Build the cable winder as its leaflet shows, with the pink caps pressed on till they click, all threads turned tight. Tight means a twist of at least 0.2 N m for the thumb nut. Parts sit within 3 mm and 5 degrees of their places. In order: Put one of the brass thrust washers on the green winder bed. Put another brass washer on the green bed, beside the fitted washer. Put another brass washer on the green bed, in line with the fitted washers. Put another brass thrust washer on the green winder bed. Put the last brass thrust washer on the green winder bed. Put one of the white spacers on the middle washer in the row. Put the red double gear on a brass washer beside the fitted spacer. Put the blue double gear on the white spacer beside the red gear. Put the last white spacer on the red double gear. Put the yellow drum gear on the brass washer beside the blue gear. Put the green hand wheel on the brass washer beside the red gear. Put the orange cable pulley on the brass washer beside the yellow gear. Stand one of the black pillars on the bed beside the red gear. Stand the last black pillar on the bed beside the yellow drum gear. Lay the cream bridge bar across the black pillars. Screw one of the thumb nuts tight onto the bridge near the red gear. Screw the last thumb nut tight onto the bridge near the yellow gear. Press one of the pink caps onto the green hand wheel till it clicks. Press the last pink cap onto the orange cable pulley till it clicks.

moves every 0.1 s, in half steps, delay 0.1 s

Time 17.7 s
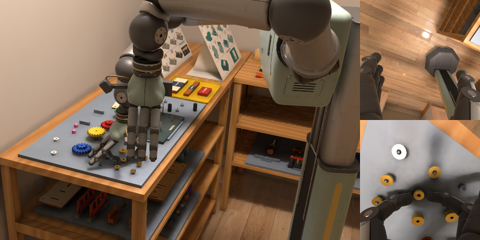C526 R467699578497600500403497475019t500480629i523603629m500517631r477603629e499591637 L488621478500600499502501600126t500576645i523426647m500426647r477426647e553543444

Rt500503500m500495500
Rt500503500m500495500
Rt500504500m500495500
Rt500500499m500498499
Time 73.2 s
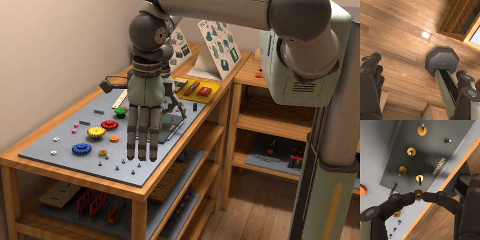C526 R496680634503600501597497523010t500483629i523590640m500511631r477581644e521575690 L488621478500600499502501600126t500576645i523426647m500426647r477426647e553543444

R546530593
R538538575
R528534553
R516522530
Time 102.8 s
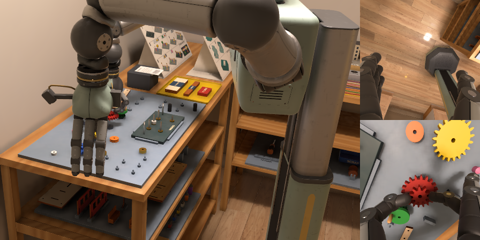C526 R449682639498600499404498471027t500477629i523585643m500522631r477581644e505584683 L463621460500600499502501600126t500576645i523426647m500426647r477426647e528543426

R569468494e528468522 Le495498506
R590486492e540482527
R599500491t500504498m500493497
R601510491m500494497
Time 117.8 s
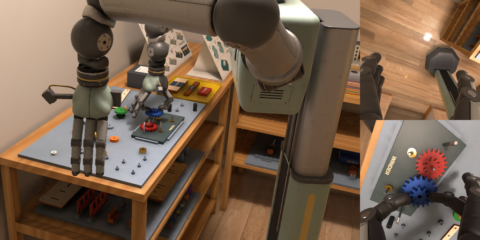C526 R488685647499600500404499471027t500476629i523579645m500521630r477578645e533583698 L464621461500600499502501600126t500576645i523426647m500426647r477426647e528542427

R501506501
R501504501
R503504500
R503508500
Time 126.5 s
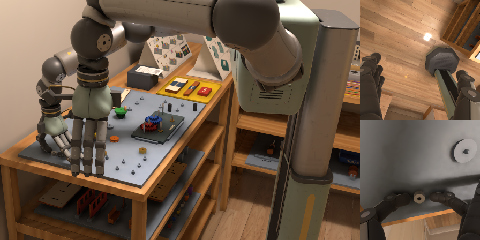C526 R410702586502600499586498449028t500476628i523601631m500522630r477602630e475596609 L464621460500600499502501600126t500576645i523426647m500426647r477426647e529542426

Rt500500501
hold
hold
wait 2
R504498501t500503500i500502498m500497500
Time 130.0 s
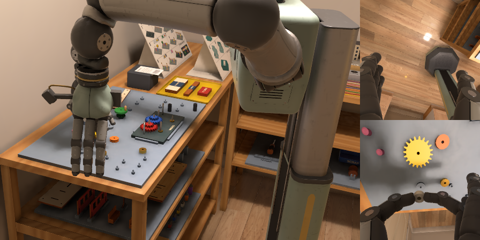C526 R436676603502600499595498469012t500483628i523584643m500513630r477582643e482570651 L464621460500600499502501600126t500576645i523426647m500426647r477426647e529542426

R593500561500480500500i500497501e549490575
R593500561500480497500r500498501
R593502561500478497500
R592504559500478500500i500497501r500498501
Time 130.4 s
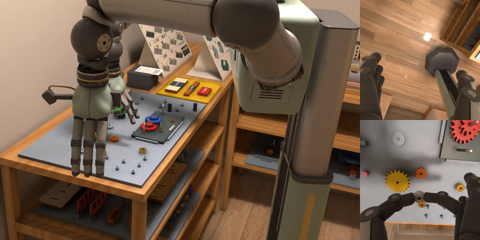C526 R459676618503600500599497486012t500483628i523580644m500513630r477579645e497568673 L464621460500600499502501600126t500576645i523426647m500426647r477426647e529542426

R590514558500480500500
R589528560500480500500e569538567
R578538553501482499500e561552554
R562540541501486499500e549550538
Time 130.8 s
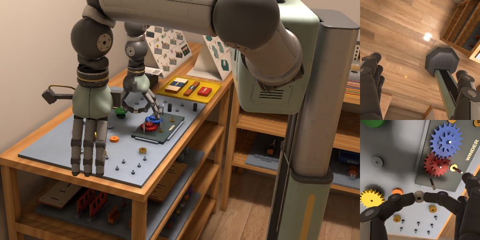C526 R478681631502600500600498501012t500483628i523578645m500513630r477577645e511575687 L464621460500600499502501600126t500576645i523426647m500426647r477426647e528542426

R543532527500490500500
R524518516
R510508506
R504502501
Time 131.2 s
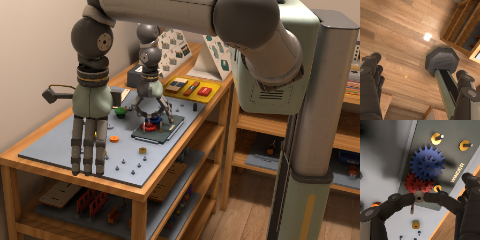C526 R485686636502600500600498507012t500483628i523578645m500513630r477577645e517579691 L464621461500600499502501600126t500576645i523426647m500426647r477426647e528543427

hold
hold
hold
hold
R500498497
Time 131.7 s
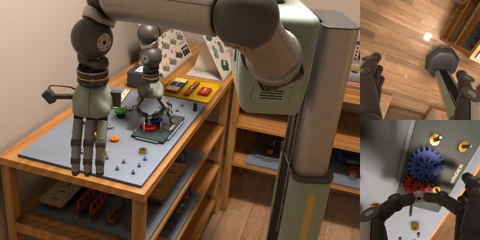C526 R485687636503600500600497507012t500483628i523578645m500513630r477577645e517579691 L464621460500600499502501600126t500576645i523426647m500426647r477426647e528543427

hold
R499500499
R500500500
hold
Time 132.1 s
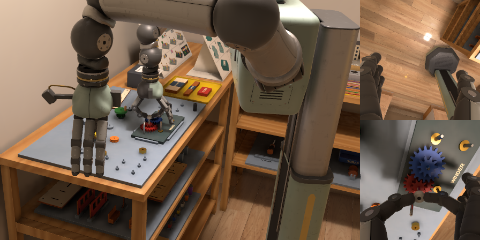C526 R485687636503600500600497507012t500483628i523578645m500513630r477577645e517579691 L464621460500600499502501600126t500576645i523426647m500426647r477426647e528543427

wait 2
R501500501
R500502503
R501504501
R501504501
R501504501
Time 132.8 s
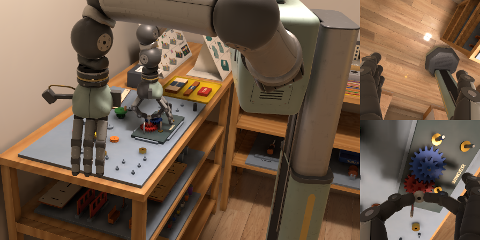C526 R485688636503600500600497507012t500483628i523578645m500513630r477577645e517580691 L463621460500600499502501600126t500576645i523426647m500426647r477426647e528543427

R503506500
R503506500
R503506500
R501508501
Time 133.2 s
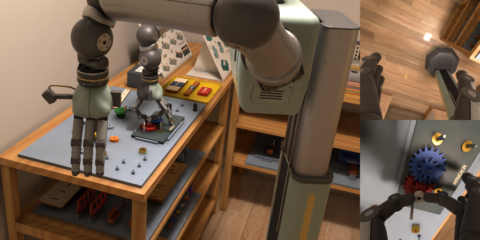C526 R485689636503600500600497507012t500483628i523578645m500513630r477577645e516581691 L464621460500600499502501600126t500576645i523426647m500426647r477426647e528543427

R501508501
R501508499
R501508499e497512500
R501510501e501514499
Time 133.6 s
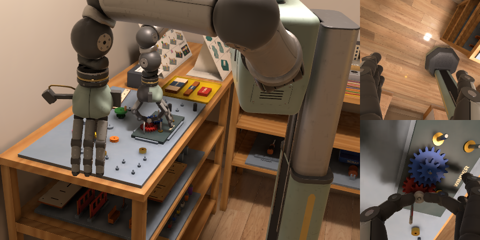C526 R485691636503600500600497507012t500483628i523578645m500513630r477577645e516582691 L464621460500600499502501600126t500576645i523426647m500426647r477426647e528543427

R501510501e500516497
R501508501e497508497
R501506501e497504497
R503498500
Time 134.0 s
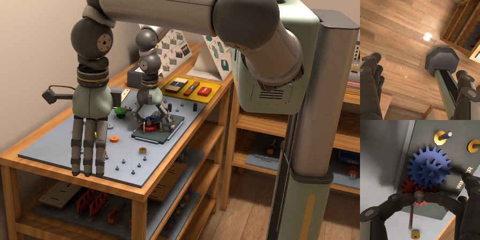C526 R485693636502600500600497507012t500483628i523578645m500513630r477577645e516584691 L464621460500600499502501600126t500576645i523426647m500426647r477426647e528542427

L501500501
hold
hold
hold
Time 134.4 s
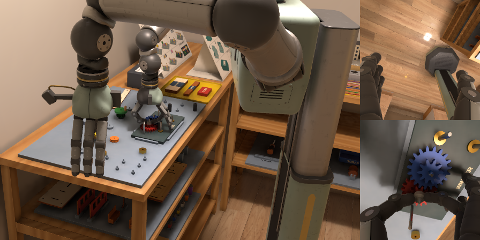C526 R485693636503600500600497507012t500483628i523578645m500513630r477577645e516584691 L463621460500600499502501600126t500576645i523426647m500426647r477426647e528543427

hold
Rt500503499m500493497
R501500501t500501500m500497499
Rt500499500m500500501
Rm500501500
Rt500499500
Rt500499500m500501500
Rt500497500m500503500
Rt500492501i500507497m500508500r500507496
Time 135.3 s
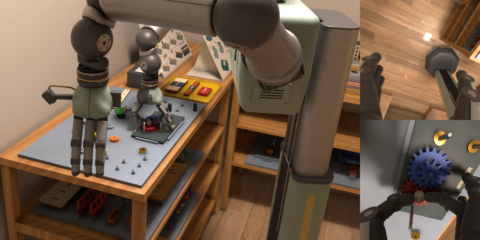C526 R485693636503600500600497507015t500482628i523578645m500515630r477577645e516584691 L463621460500600499502501600126t500576645i523426647m500426647r477426647e528543427

Rt500491501i500516491m500509500r500514492
Rt500492501i500517491m500506500r500517490
Rt500494501i500515490r500513492
Ri500511492r500511493
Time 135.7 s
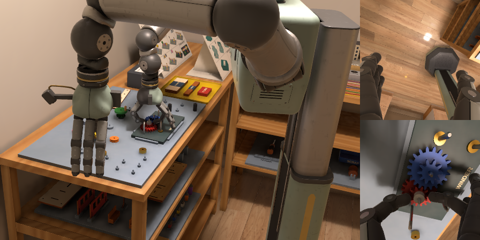C526 R485693636503600500600497507030t500475628i523593637m500522630r477591638e516584691 L463621460500600499502501600126t500576645i523426647m500426647r477426647e528542427

Rt500499500i500508494r500509494
R501492499t500503500r500507494
R501482499t500504500i500502498
R503462500i500502498r500503497
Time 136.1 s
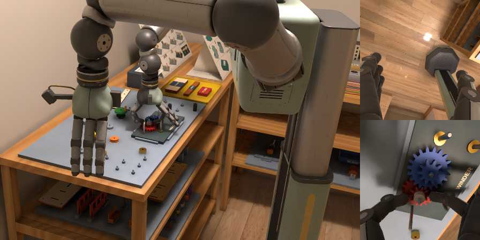C526 R485692636503600500600497507031t500473629i523601631m500522630r477600632e517583691 L463621461500600499502501600126t500576645i523426647m500426647r477426647e528542427

R501444501
R501440501i500503497r500504496
R503448500
R503466500r500504496
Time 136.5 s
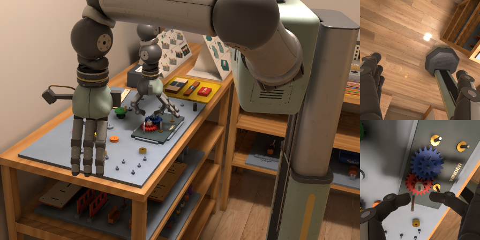C526 R485681636502600500600498507029t500476629i523601631m500522630r477599632e520579693 L464621461500600499502501600126t500576645i523426647m500426647r477426647e528542427

R501486499r500504496
R500494500r500504496
hold
hold
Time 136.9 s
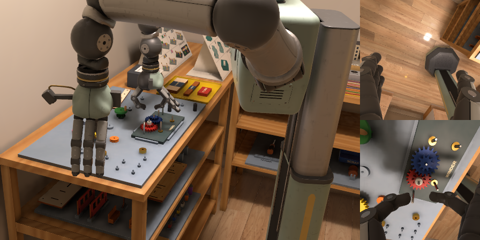C526 R485678636503600500600497507029t500476629i523600631m500522630r477599632e520578693 L463621460500600499502501600126t500576645i523426647m500426647r477426647e528542427

R503500500
Rr500504496
hold
B500500496
B499501483
Rr500504496 B499502465
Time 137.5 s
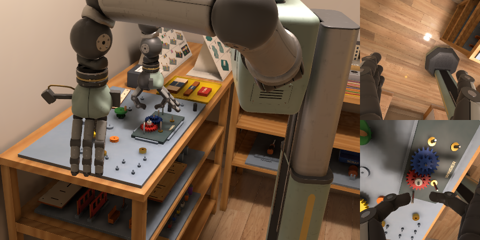C526 R486678637503600500600497505029t500476629i523600631m500522630r477598633e523578694 L462621462500600499504501600126t500576645i523426647m500426647r477426647e526543427

B498503450
B498503446
B498502451
Rr500504496 B499501465
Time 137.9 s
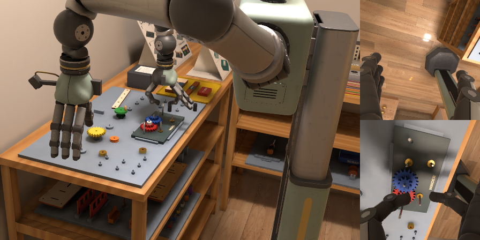C526 R501678649503600500599497490029t500476629i523600631m500522630r477598633e545578699 L450621480500600499519501598126t500576645i523426647m500426647r477426647e508542435

B499501484
L502500497
Rr500507494
hold
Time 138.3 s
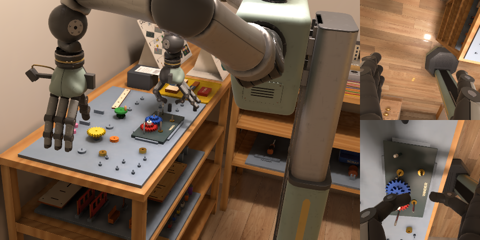C526 R503678651502600500599498487029t500476629i523600631m500522630r477598633e549578700 L448621483500600499522501598126t500576645i523426647m500426647r477426647e505543437

Rr500504496
hold
hold
Rr500503497
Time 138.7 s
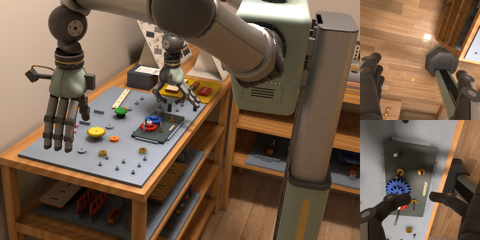C526 R503678651503600500599497487029t500476629i523600631m500522630r477599632e549578700 L448621483500600499522501598126t500576645i523426647m500426647r477426647e505543437

Rr500504496
Rr500504496
hold
Rt500495505m500505505
Rt500481515m500520514
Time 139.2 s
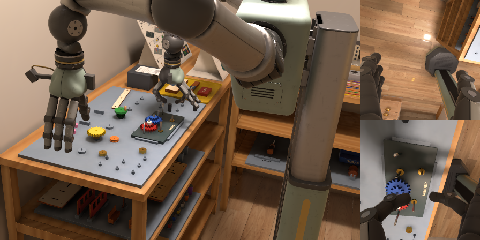C526 R503678651503600500599497487029t500476629i523600631m500522630r477599633e549578700 L448621483500600499522501598126t500576645i523426647m500426647r477426647e505543437

Rt500464517m500538517
Rt500456512m500544511r500504496
Rt500464504m500530504
Rm500518499
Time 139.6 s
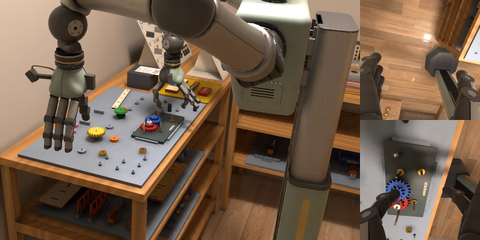C526 R503678651503600500599497487104t500441647i523600631m500562648r477598633e549578700 L448621483500600499522501598126t500576645i523426647m500426647r477426647e505543437

Rt500489498
Rt500496499r500504496
Rt500500499i500502498m500499499
R499498497t500505500m500495500
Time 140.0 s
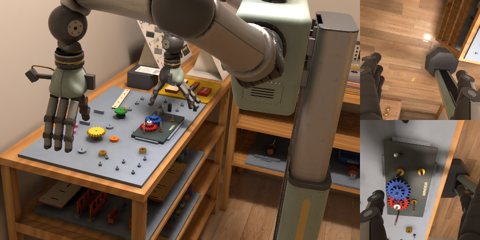C526 R503678651503600500599497487126t500425645i523600631m500574647r477598633e549578700 L448621483500600499522501598126t500576645i523426647m500426647r477426647e505543437

R494498494t500508500m500492500
R476500486500502500500t500510500m500490500r500505496
R458500476500504500500t500510500m500489500
R437498466500506500500t500509499m500489499
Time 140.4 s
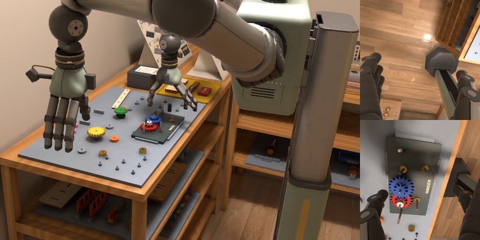C526 R498678648503600500599497486109t500435646i523600632m500562647r477600632e543578697 L448621483500600499522501598126t500576645i523426647m500426647r477426647e505543437

R419498456500508500500t500507499m500489499
R410498448502510501500t500506499m500489500
R410498448501510503500t500506499m500495500
R407496449499508502500t500507500m500494501e417494440
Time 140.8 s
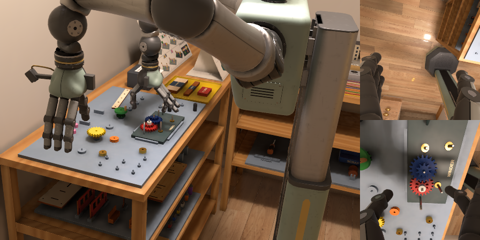C526 R481678639502600500598498480091t500442645i523600632m500551646r477602630e528578690 L448621483500600499522501598126t500576645i523426647m500426647r477426647e505543437

R407496449499508502500t500508500m500496500
R404498447501510503500t500500501m500497500
R405502448501510503500t500501501i500502498m500492500r500499500
R409508450499508502500t500499500i500503497m500499500r500501499
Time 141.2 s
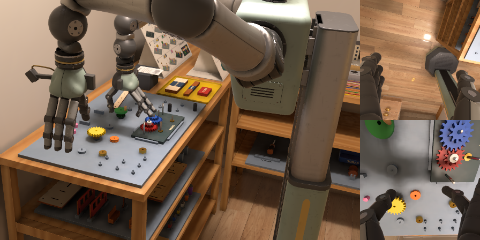C526 R458678626502600500596498472082t500446645i523599632m500546647r477601630e507578672 L448621483500600499522501598126t500576645i523426647m500426647r477426647e505542437

R412516452499508502500t500504499
R428526461501508503500t500506499
R447532472501506503500t500503500i500503497m500497500
R468526484t500501500i500504497m500501500
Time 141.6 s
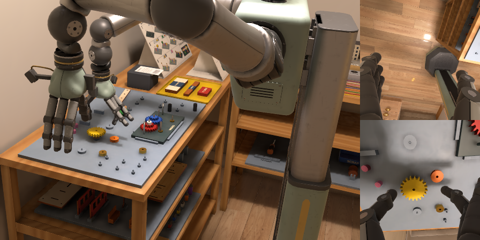C526 R443683617502600500595498468078t500450645i523599632m500545647r477600631e498581660 L448621483500600499522501598126t500576645i523426647m500426647r477426647e505542437

R485514494m500500499
R497504498t500502500m500502500r500503498
R502500501500502500500
Rr500501498
